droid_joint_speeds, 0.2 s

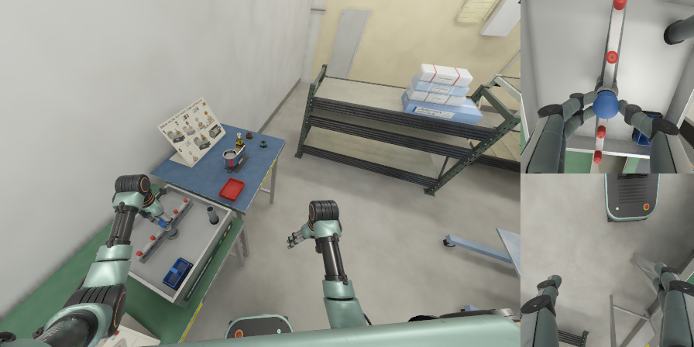R joints -3 -6 109 -6 -106 -92, 395 -214 954, 0 0 -100, 0 100 0, 126, tips 0 -75 146, 12 74 147, -12 74 147. L joints 18 20 86 20 -105 65, 505 368 992, 0 1 -100, -40 -92 0, 26, tips 0 21 145, 12 -21 146, -12 -22 146. Torso joints 900. Base. Camera 132 -5 1661, 67 -5 -74, -7 -100 0

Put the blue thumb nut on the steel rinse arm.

[0.00, 0.00, 0.00, 0.00, 0.00, 0.00, 0.00, 0.000, 0.000, 0.000, 0.000, 0.000, 0.000, 0.000, 0.000, 0.000, -0.01, 0.01, 0.02, 0.01, 0.00, -2.06, 0.91, 0.000, 0.000, 0.000, 0.000, -0.005, 0.003, 0.000, 0.000, 0.000, 0.000, 0.000, 0.000, 0.00]
